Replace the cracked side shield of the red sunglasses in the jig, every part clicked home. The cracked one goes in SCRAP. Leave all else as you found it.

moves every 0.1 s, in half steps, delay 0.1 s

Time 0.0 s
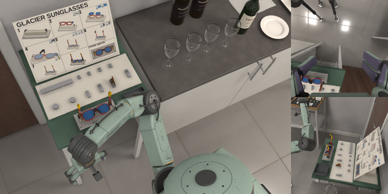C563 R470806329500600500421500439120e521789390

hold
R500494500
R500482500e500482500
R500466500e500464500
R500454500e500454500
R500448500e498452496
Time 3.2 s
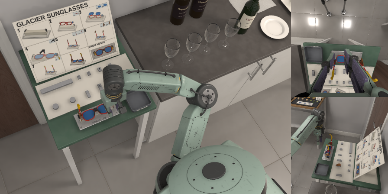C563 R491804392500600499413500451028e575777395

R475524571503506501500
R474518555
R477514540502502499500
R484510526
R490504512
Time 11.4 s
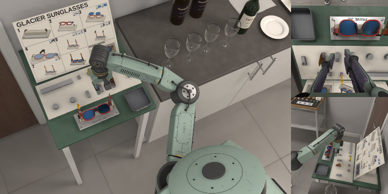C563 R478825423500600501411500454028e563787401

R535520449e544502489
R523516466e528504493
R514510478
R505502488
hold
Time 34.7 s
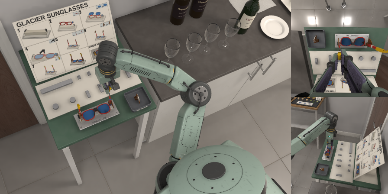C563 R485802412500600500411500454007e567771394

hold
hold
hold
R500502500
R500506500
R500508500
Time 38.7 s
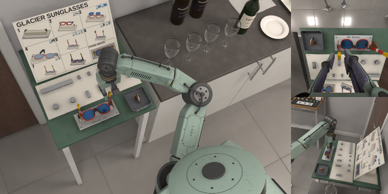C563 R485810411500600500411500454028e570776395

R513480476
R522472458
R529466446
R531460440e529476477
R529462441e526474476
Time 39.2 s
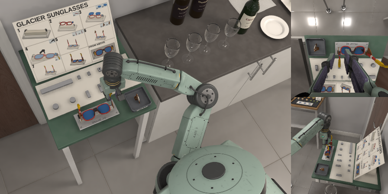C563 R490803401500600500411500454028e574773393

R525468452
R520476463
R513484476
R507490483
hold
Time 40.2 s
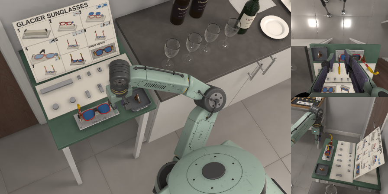C563 R496796390500600500411500454028e580769388

hold
hold
hold
hold
hold
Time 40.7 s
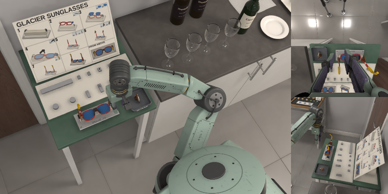C563 R496796390500600500411500454028e580769388

done
